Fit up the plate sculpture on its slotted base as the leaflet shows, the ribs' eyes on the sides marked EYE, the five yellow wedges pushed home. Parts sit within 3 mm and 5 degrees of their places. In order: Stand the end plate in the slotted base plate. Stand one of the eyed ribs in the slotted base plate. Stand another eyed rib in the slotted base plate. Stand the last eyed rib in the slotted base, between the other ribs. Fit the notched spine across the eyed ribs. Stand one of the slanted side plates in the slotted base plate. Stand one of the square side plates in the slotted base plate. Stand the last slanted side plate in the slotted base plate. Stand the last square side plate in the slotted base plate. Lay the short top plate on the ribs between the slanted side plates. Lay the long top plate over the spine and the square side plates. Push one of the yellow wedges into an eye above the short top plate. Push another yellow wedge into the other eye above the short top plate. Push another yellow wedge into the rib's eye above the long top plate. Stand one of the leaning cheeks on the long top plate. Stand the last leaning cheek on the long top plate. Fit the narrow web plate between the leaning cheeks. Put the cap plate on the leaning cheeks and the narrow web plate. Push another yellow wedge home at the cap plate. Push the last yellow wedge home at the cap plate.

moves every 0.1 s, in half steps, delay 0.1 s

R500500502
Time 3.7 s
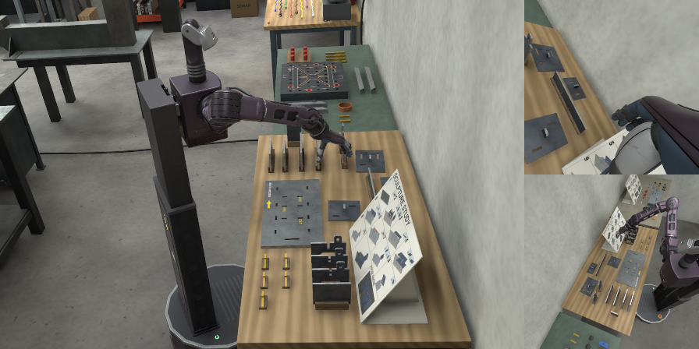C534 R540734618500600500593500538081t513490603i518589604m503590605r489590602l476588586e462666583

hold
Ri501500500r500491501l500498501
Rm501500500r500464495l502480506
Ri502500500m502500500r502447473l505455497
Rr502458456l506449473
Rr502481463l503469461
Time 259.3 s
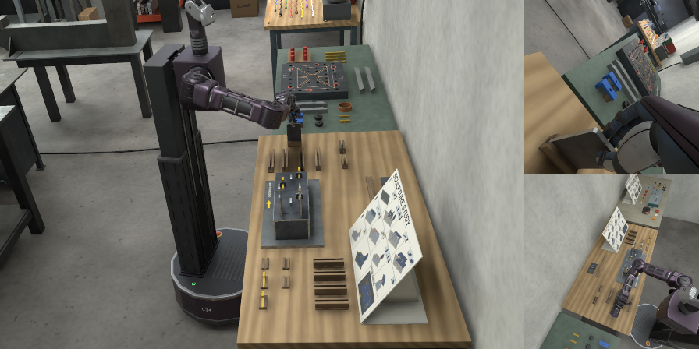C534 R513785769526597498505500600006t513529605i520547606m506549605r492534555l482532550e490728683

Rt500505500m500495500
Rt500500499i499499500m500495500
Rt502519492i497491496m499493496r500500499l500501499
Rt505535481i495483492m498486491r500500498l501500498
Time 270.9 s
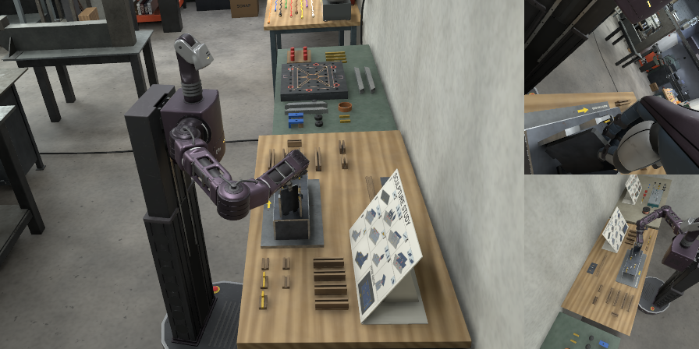C534 R503760612518597515457494590000t512532604i520545606m505545605r492533551l483532545e463715538

R498498505500528500500
R495498504500528500500
R497496503500528500500e481488490
R498496505500528500500
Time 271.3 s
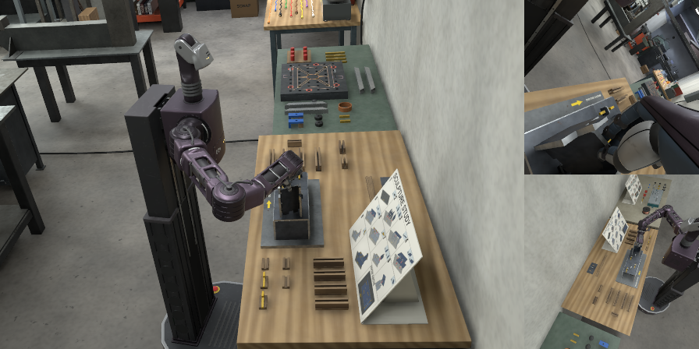C534 R502760612521597511476494597000t512532604i520545606m505545605r492533551l483532545e460714536

R499496504500528500500
R498498505500528500500
R498498505499528498500
R498498505499528498500
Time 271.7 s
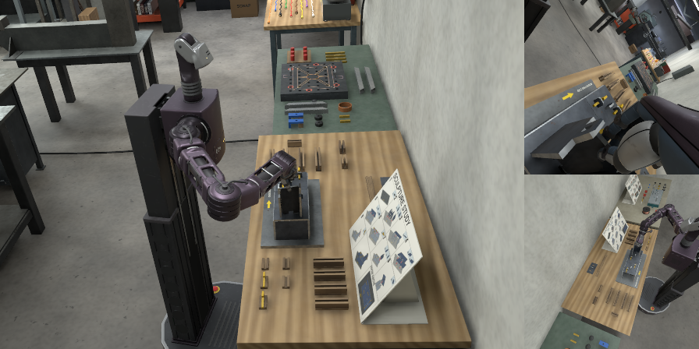C534 R502760613522597508493494600000t512532604i520545606m505545605r492533551l483532545e457712535

R498498505500522500500
R499502504500516500500
R499506503500510500500
R501510502
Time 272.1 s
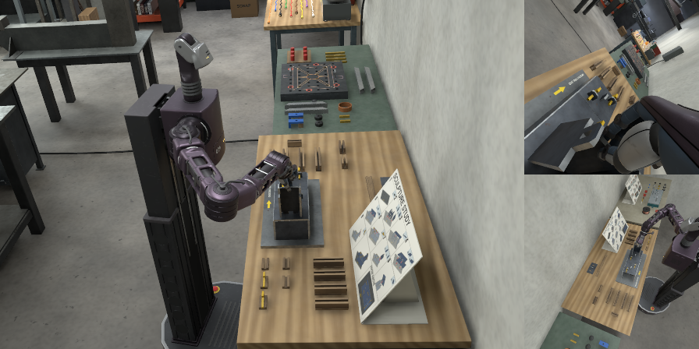C534 R502761613523597505506494600000t512532604i520545606m505545605r492533551l483532545e456712534

R501510502
R501510502
R499510503
R499508503
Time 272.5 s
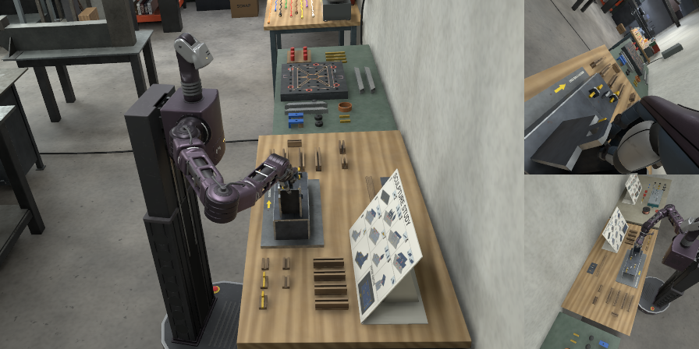C534 R503763613524597505506494600000t512532604i520545606m505545605r492533551l483532545e456714534

R499508503
R501498502500500500500
hold
hold
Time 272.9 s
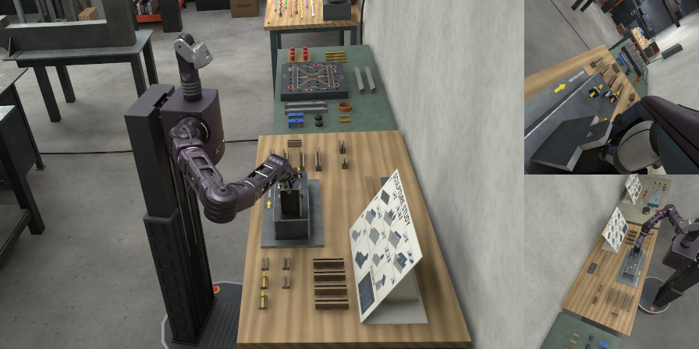C534 R503763613524597505506494600000t512532604i520545606m505545605r492533551l483532545e456714534

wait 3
R499498503t506536478i495481490m499483489
Rt502515494i498492497m500493496
Rt500499500i500501500m500501500
Rt500497500i500503500m500503500
Rt500496500i500505500m500504500
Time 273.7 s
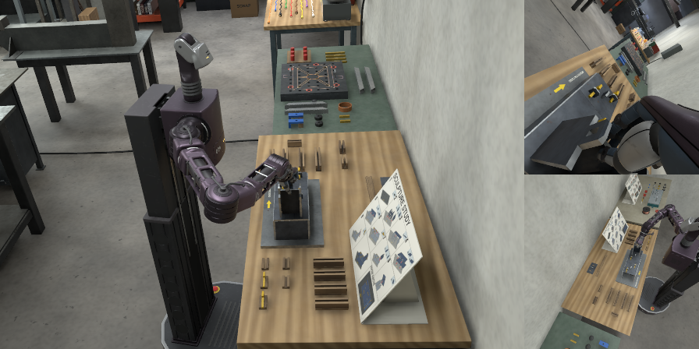C534 R503763613524597505506494600005t512530604i520547606m505547605r492533551l483532545e456714534

R498496501t500494500i500508500m500507500r500500502l500500501
R500478500t500496500i500506500m500505500
R502456499498502501500t500498500l500500503
R515432495499512504500r500500502l500500503
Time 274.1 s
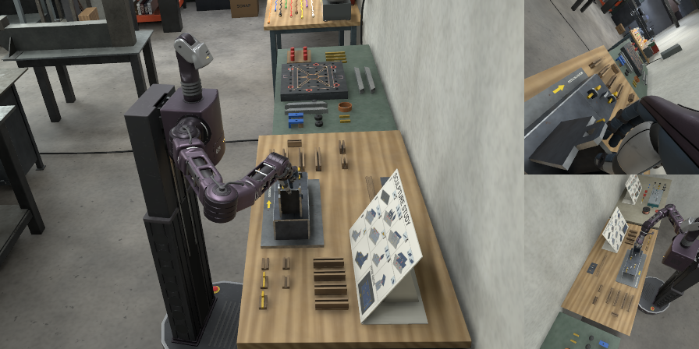C534 R503758612524597505506494600016t512525604i520554606m505553605r492533552l483532547e455712534

R531424487498524507500i500500499l500500502
R549438476500538511500r499500502
R560464470498548513500l500501501
R565490467501554515500
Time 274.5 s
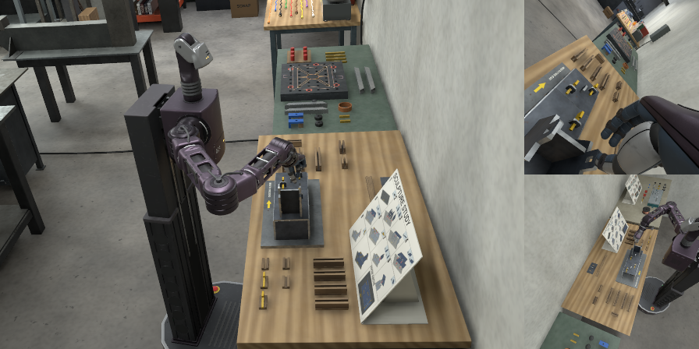C534 R511747608517599499530496595016t512525604i520553605m505553605r492533555l482532549e457706535

R565512467503552514500e513494508
R550538474502542512500
R534552482500528506500
R516540492501514502500
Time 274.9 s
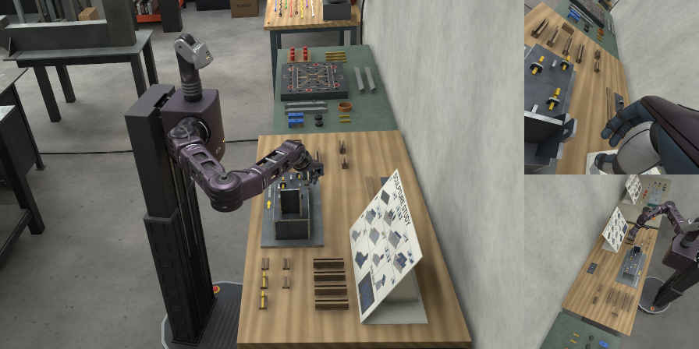C534 R522753602508600497556498583016t512525604i520553605m505553605r491533555l482533550e460707536

hold
R499502503
hold
hold
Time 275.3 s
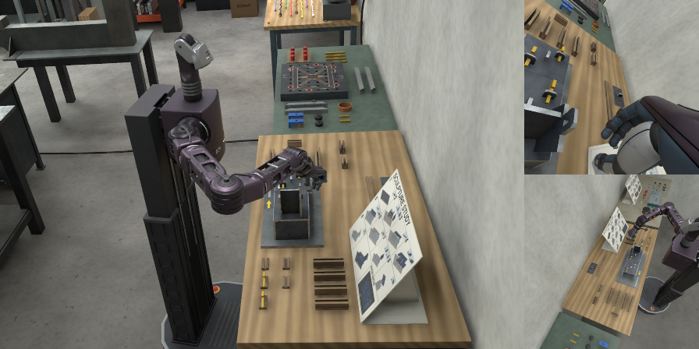C534 R522755601508600497558498581016t512525604i520553605m505553605r491533555l482533550e460708536

B501500502
B503499510
B505498521
B508497532
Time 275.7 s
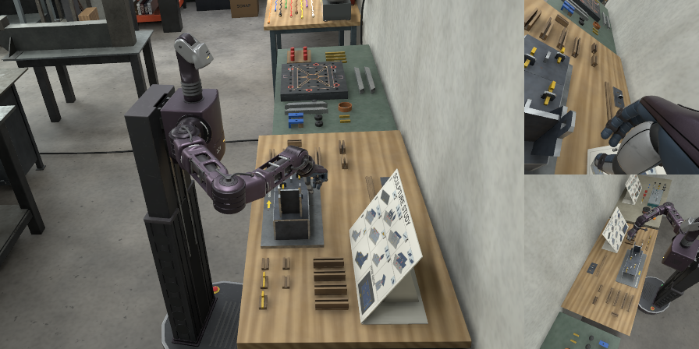C534 R525755605508600498554498584016t512525604i520553605m505553605r491533555l482533550e465708537

B511497541
B513496550
B515495558
B517495566
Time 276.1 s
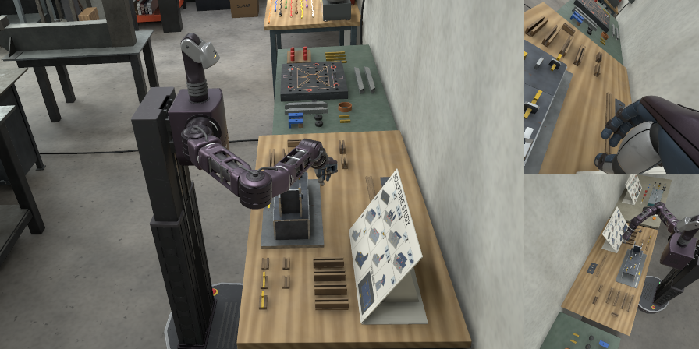C534 R535755617508600499542498591016t512525604i520553605m505553605r491533555l482533550e486708542

B519495571
B520494574
B520494577
B520494578
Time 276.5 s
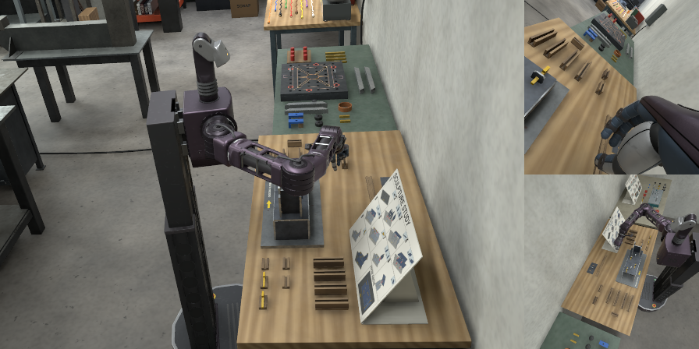C534 R548755644508600501518498598016t512525604i520553605m505553605r491533555l482533550e516708557

B520495577
B520495575
B518495570
B517495564
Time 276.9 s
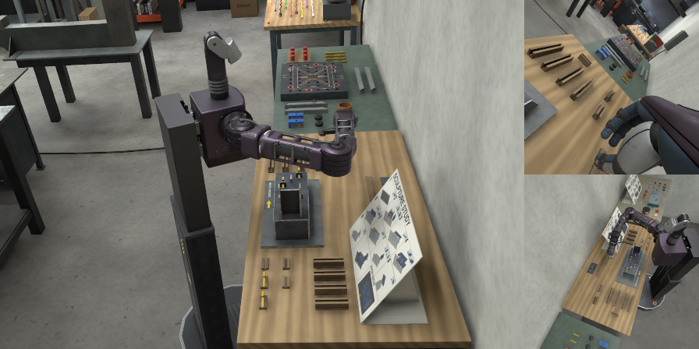C534 R554755670508600503495498600016t512525604i520553605m505553605r491533555l482533550e542708578

B515495558
B513496550
B511496542
B509497532
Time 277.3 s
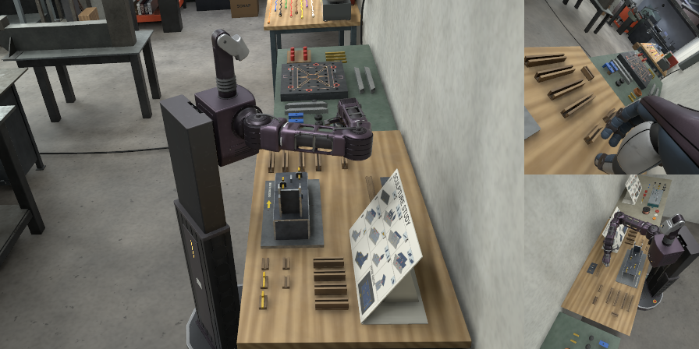C534 R554755687507600504481498598016t512525604i520553605m505553605r491533555l482533550e557708595

B505498521
B502499510
hold
hold
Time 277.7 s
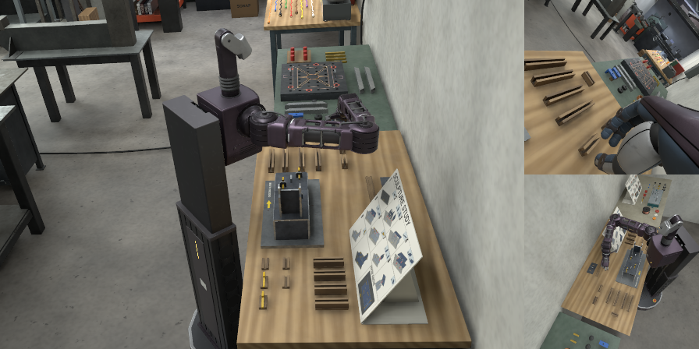C534 R554755689507600504478498598016t512525604i520553605m505553605r491533555l482533550e560708600

hold
hold
hold
hold
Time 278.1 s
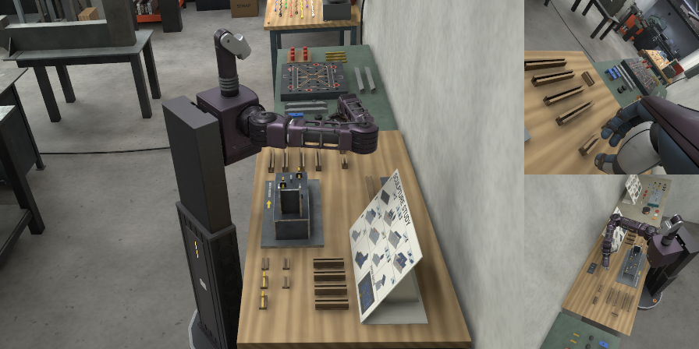C534 R554755690507600504478498598016t512525604i520553605m505553605r491533555l482533550e560708600

R523506494500504500500
R551514489499508502500
R575530484498512504500
R585546482498514504500
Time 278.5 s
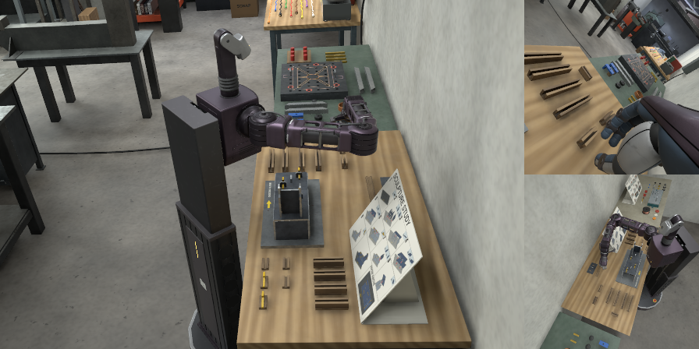C534 R563758688506600503483498598016t512525604i520553605m505553605r491533555l482533550e560709598

R592560482498516504500
R595568481498516504500
R592574482498516504500
R587578481498516504500
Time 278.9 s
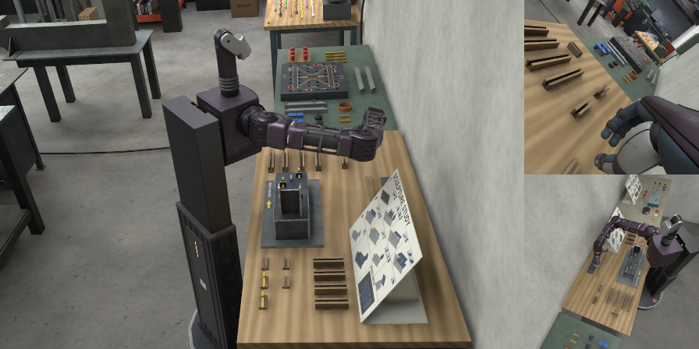C534 R584773683502600501495499600016t512525604i520553605m505553605r491533555l482533550e560716600

R585582482499516502500
R582584483499514502500
R572584484499512502500e498544549
R559580488499510502500
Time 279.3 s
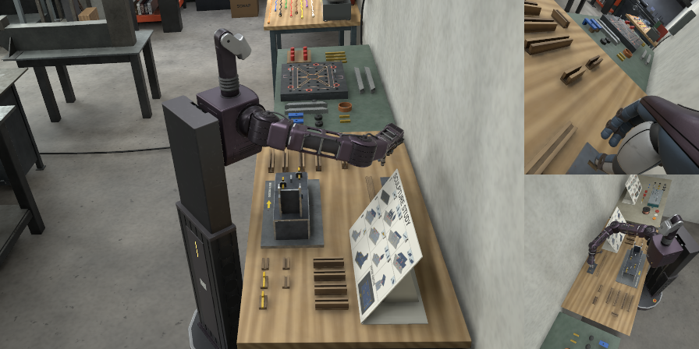C534 R600790679500600500504500600016t512525604i520553605m505553605r491533555l482533550e559725608

R541568492498508499500
R522554496
R509532500
hold
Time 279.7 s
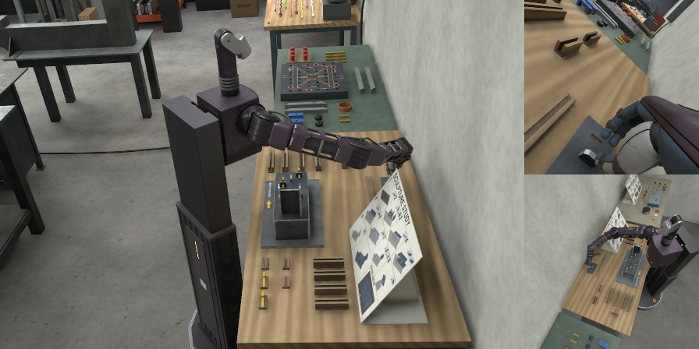C534 R604800678500600500507500600016t512525604i520553605m505553605r491533555l482533550e558732615

hold
hold
hold
R496512498502502501500
R497526496
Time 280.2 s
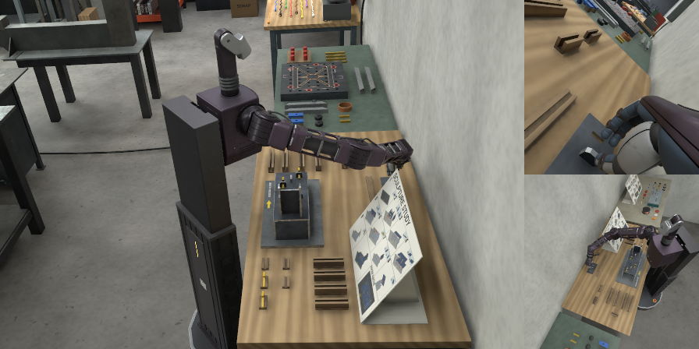C534 R605800678500600500507500600016t512525604i520553605m505553605r491533555l482533550e558733616

R496532498
R497526501
R497516501
hold
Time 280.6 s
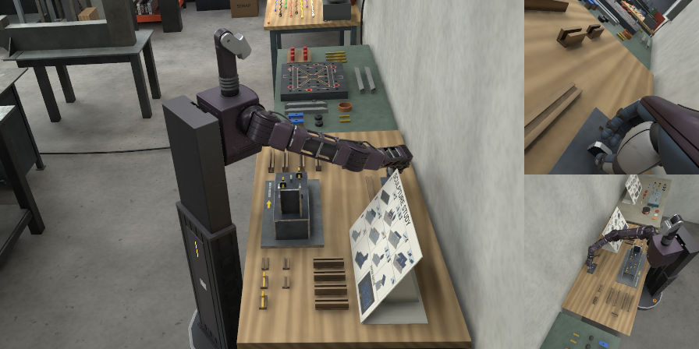C534 R604806678500600501508499600016t512525604i520553605m505553605r491533555l482533550e556736619

hold
hold
R497498501
Rt500505500i500497500m500495500
hold
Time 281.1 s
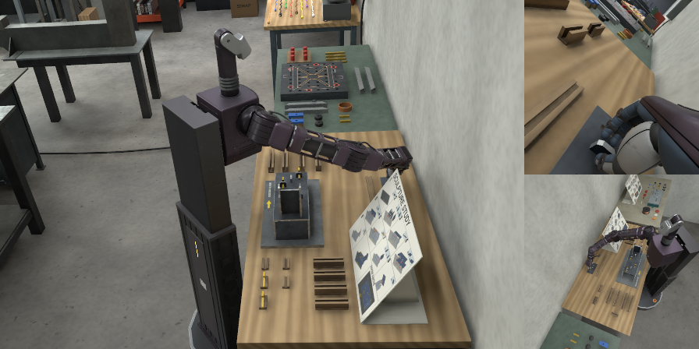C534 R604806678500600500508500600012t512527604i520552605m505551605r491533555l482533550e556736619

R497500501t500505500i500497500m500495500
Rt500504500i500496500m500495500
Rt500499500m500495500
Ri500496501m500495500
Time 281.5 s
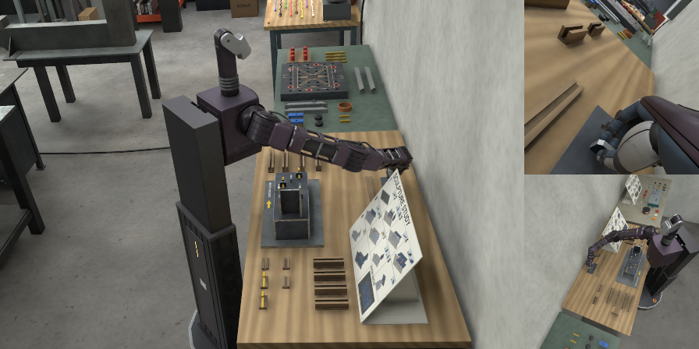C534 R604807678500600501508500600006t512528605i520548605m505546606r491533555l482533550e556737619

Ri500496501m500500499
Ri500495500m500501499
Rt501510497i499495498m499494497
Rt503527488i497488494m499485493r500501498l500500498
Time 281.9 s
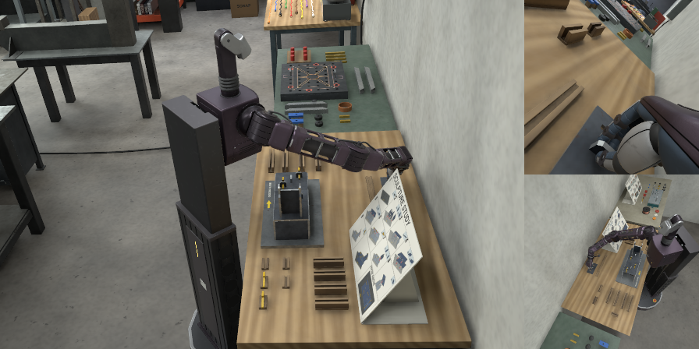C534 R604807678500600500508500600004t513529604i521545606m505545605r491533555l482533550e556737619

Rt506539476i495481489m498479488r500500497
Rt507541472i494480488m498478485l501500498
Rt507541472r500500498l501501498
Ri495480488r500500498
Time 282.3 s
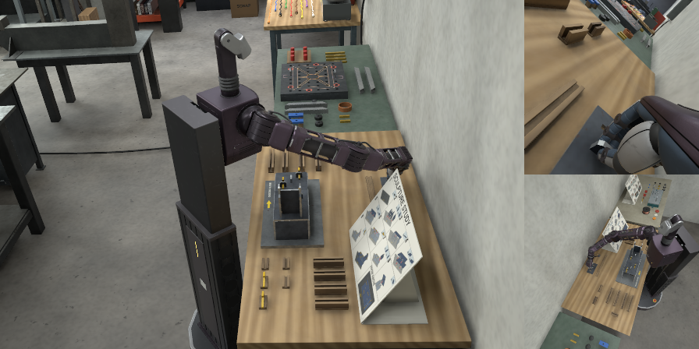C534 R604807678500600501508499600000t513531604i520543605m506543605r492534551l483533547e556737619

Rr500500498l500500498
Rr500500498l500500498
hold
R498496499m497478484r500501498l500501498
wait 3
